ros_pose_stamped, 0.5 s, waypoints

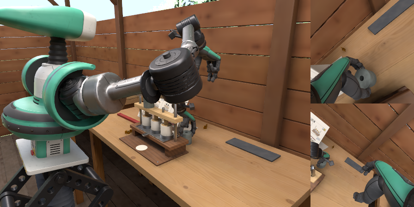R 510 -259 388, 0 0 -100, 100 -1 0, 60, tips 15 9 124, 23 84 125, 6 84 125, -10 40 66, -21 39 59. L 630 -43 50, -21 0 -98, -98 1 21, 55, tips 15 -11 124, 24 -81 125, 6 -81 125, -10 -41 66, -22 -39 60. Base. Camera -154 -842 553, 57 77 -28, 80 -60 -3
right_pose: {position: {x: 0.5100, y: -0.2594, z: 0.3876}, orientation: {x: -0.711, y: -0.703, z: -0.002, w: 0.001}}
right_gripper: {position: 0.0598}
right_thumb: {thumb_x: 0.0150, thumb_y: 0.0092, thumb_z: 0.1245}
right_index: {index_x: 0.0234, index_y: 0.0836, index_z: 0.1255}
right_middle: {middle_x: 0.0060, middle_y: 0.0843, middle_z: 0.1253}
right_ring: {ring_x: -0.0099, ring_y: 0.0404, ring_z: 0.0657}
right_little: {little_x: -0.0212, little_y: 0.0387, little_z: 0.0592}
left_pose: {position: {x: 0.6301, y: -0.0428, z: 0.0504}, orientation: {x: 0.701, y: -0.706, z: -0.074, w: 0.073}}
left_gripper: {position: 0.0552}
left_thumb: {thumb_x: 0.0155, thumb_y: -0.0113, thumb_z: 0.1244}
left_index: {index_x: 0.0243, index_y: -0.0815, index_z: 0.1255}
left_middle: {middle_x: 0.0061, middle_y: -0.0815, middle_z: 0.1255}
left_ring: {ring_x: -0.0103, ring_y: -0.0407, ring_z: 0.0659}
left_little: {little_x: -0.0218, little_y: -0.0387, little_z: 0.0598}
base: {forward: 0.0000, left: 0.0000, turn_left: 0.000}

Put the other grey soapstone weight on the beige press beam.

right_pose: {position: {x: 0.5098, y: -0.2593, z: 0.3877}, orientation: {x: -0.711, y: -0.703, z: -0.002, w: 0.000}}
right_thumb: {thumb_x: 0.0150, thumb_y: 0.0088, thumb_z: 0.1245}
right_ring: {ring_x: -0.0100, ring_y: 0.0405, ring_z: 0.0657}
right_little: {little_x: -0.0209, little_y: 0.0386, little_z: 0.0592}
left_pose: {position: {x: 0.6292, y: -0.0425, z: 0.0677}, orientation: {x: 0.700, y: -0.706, z: -0.074, w: 0.073}}
left_gripper: {position: 0.0371}
left_thumb: {thumb_x: 0.0162, thumb_y: -0.0357, thumb_z: 0.1204}
left_index: {index_x: 0.0228, index_y: -0.0676, index_z: 0.1241}
left_middle: {middle_x: 0.0060, middle_y: -0.0677, middle_z: 0.1230}
left_ring: {ring_x: -0.0102, ring_y: -0.0406, ring_z: 0.0605}
left_little: {little_x: -0.0202, little_y: -0.0397, little_z: 0.0544}
